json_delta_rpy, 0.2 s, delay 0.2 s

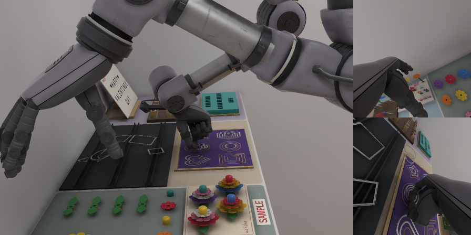R 142 -404 6, -16 21 -96, -53 -84 -10, 0, tips 15 39 109, 21 52 109, 5 45 65, -12 42 58, -28 39 53. L 394 281 283, 0 0 -100, -100 0 0, 96, tips 15 12 123, 26 -105 124, 5 -106 125, -16 -106 122, -40 -102 103. Base. Camera 315 870 500, -9 -95 -30, -99 12 -7

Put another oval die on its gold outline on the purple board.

{"right": {"grip": 0.04, "thumb": {"thumb_x": 0.0, "thumb_y": -1.7, "thumb_z": 0.0}, "index": {"index_x": 0.6, "index_y": 2.2, "index_z": -0.1}, "middle": {"middle_x": 0.0, "middle_y": -0.2, "middle_z": 4.3}, "ring": {"ring_x": 0.1, "ring_y": -0.6, "ring_z": 3.4}, "little": {"little_x": 0.1, "little_y": -0.6, "little_z": 2.8}}}
